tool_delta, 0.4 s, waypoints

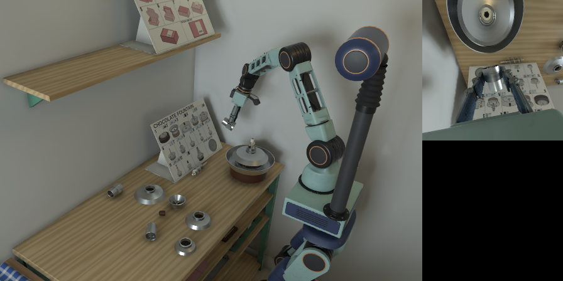R 152 866 1696, -23 97 9, -36 0 -93, 45. Base. Camera 1897, 3 50 87, 100 -6 0

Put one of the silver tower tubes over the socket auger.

R550507486495452491488 B500500500
